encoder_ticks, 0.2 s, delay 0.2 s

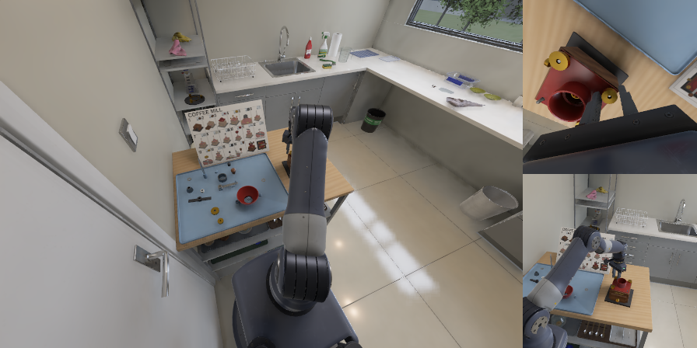R joints 28 61 51 0 68 -165, 593 -288 106, -1 -1 -100, 68 73 -1, 33. Torso joints 546. Base. Camera 13 123 748, 60 -24 -76, -38 -93 0
2370,2745,2623,2043,2824,168,33,546,0,0,2048

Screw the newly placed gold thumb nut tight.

2368,2745,2625,2039,2823,701,13,546,0,0,2048
